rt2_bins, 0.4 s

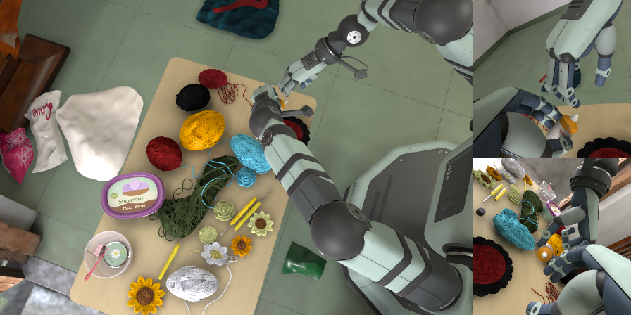R 498 -169 416, 16 11 -98, 68 71 19, 37, tips 13 15 104, 20 64 105, 5 64 105, -9 34 56. L 527 -108 414, -28 -22 -94, -65 76 1, 17, tips 12 -25 104, 20 -54 105, 5 -54 105, -9 -36 47. Camera 456 366 1424, 11 -29 -95, -94 -35 0

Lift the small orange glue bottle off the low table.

0 113 205 116 115 142 196 139 128 128 128 128 128 128 128 128 128 128 128 128 144 163 127 115 175 149 253 129 127 127 128 126 129 128 128 128 128 128 128
